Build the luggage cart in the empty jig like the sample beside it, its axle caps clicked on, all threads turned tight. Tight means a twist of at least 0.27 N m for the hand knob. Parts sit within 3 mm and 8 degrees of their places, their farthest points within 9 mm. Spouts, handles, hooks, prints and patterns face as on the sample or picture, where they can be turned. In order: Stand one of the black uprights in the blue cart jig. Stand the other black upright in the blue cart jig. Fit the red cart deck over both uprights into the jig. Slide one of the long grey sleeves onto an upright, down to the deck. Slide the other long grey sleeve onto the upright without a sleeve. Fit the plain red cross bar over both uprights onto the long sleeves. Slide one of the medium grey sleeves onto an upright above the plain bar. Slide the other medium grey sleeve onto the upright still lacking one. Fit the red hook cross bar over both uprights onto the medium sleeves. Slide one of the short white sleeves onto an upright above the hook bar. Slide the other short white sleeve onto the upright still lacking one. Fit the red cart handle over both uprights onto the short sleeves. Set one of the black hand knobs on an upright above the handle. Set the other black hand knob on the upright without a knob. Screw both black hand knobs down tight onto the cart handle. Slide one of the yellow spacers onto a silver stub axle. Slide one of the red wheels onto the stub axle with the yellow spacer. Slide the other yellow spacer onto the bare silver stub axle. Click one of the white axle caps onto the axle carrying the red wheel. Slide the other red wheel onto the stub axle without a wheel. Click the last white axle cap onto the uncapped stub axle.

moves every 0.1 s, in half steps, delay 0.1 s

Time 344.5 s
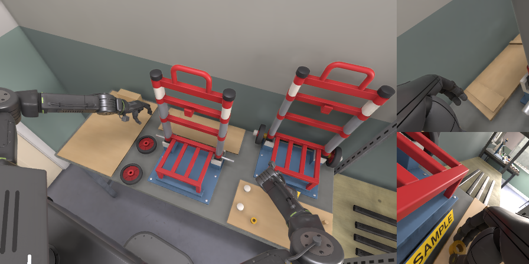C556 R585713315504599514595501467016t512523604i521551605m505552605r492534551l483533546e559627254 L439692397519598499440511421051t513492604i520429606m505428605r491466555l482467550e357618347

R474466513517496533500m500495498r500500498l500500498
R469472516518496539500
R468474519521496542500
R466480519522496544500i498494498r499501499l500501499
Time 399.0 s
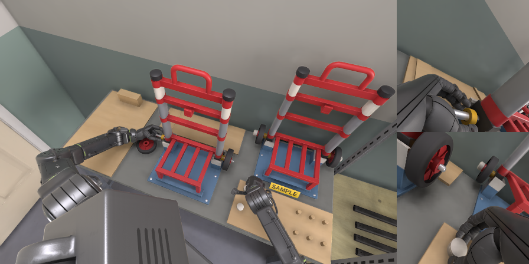C556 R552719324488599506543500590024t513519605i520557605m505556606r492534556l482533550e571672229 L458706381590512458458493409030t512483604i520440606m505441605r492465549l482466544e385659322

Ri500496500m500501500 Lm500496500r500501506l500501503
Rt500501500i500499500m500499500
Rt501510498i500498499m500495498r500500499 Lr500501504l500500501
Rt501512498i500497499m500494498r500500497l500500498 L492498500t500502500i500499500m500498500l500500501
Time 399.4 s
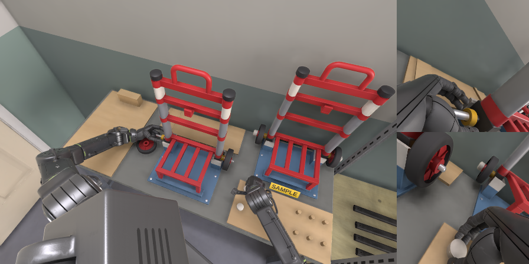C556 R552719324488599506543500590025t512518605i520555605m505556605r492534556l482533550e571672229 L458706381590512458458493409035t512485604i520436606m505437605r492466554l482467547e385659322

L481498505501500502500
R499490498t501511497i499494498m500495498 L464498512l501500501
R499480498t501512497i499493498m499493498r500500498l500500498 L449496518501498504500l501500503
R501468498t501513497r500500498e514486505 L441496520505496505500l500500501
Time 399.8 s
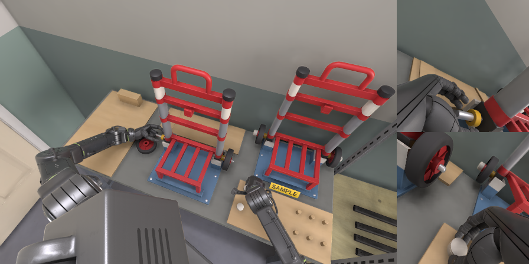C556 R551718324488599506543500590021t513521604i520555605m505554605r492534553l482533547e572671229 L454706382590513458459492409038t512486604i520435606m505435605r492467555l482467548e385658323

R501462498501500502500r500500498l501500498 L444492515510492508500l500500502
R499462498500502508500i499493498r500500498l500501498 L453490508515486510500
R499468502503504518500r500500498 L463486501523480517500
R499472504503508528500 L472484497528476520500
